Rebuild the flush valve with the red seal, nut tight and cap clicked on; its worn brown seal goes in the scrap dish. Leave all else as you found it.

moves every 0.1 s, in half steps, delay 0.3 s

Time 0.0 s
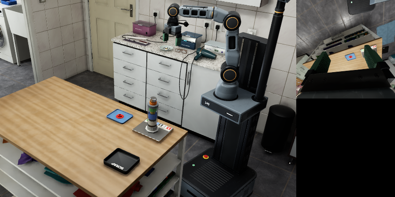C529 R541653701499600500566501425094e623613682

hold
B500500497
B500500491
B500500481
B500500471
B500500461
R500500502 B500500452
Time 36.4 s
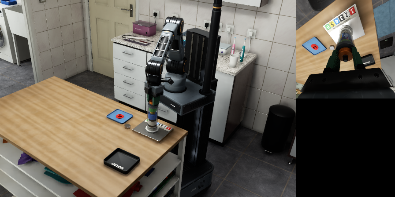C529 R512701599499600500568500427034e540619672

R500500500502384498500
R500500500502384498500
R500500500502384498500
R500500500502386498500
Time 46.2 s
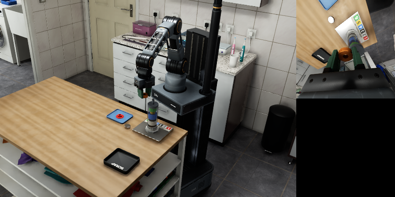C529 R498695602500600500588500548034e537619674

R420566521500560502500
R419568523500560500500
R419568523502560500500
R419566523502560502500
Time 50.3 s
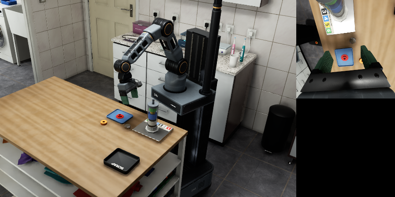C529 R484709614527595481444499417077e524622676

R555518489455532466504
R540514492465524476500
R525508496478516484500
R511504498489508492500
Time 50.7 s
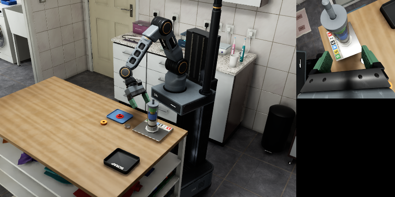C529 R499713611547568444423500436081e523622679

hold
hold
hold
R508506491
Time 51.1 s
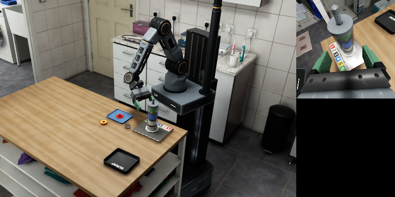C529 R505716610546551427415500447085e521623678

R514512478
R519516469
R520518467
R522518467
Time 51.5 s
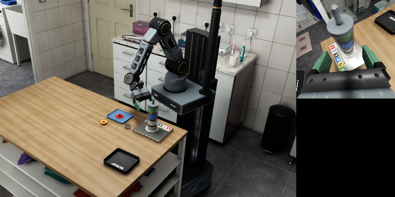C529 R506716609546550427415500447085e521623677

R520516467
R517514470
R514510478500500500467
R508506487
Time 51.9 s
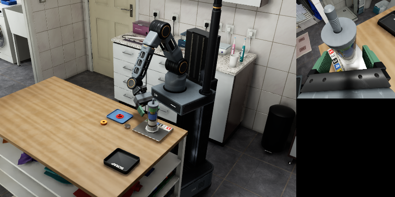C529 R510720602546550427416500447085e521625672

hold
hold
R500500500
hold
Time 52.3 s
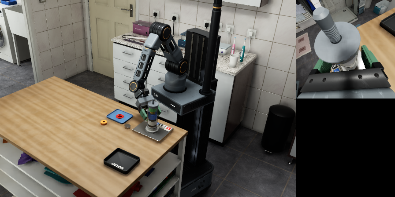C529 R513722598546550427416500446075e521627669

hold
hold
R500500500500500500492
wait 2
R500482500
R500460500
R500434500
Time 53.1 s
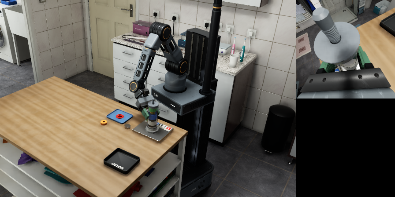C529 R513722598546550427415500447057e521627669

R500420500
R500412500
R500410500
R498410500
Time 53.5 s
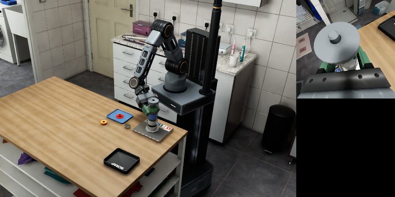C529 R513714598546550427415500447057e525623673

R498410498498500500500
R498412498
R500416500
R500434500
